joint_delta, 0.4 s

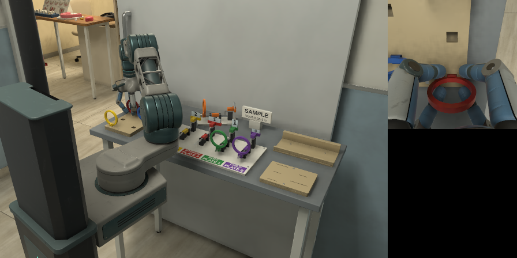R joints 1 -62 48 65 0 67 6, 466 431 38, 0 0 -100, 57 82 0, 36, tips 0 -28 157, 28 0 157, 0 28 158, -28 0 158. Torso joints 572. Base. Camera -460 -725 682, 68 58 -45, 65 -76 1

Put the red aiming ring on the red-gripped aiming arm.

R503498501504499493500498t500502500i497500500m500497500r503500500 B500500500
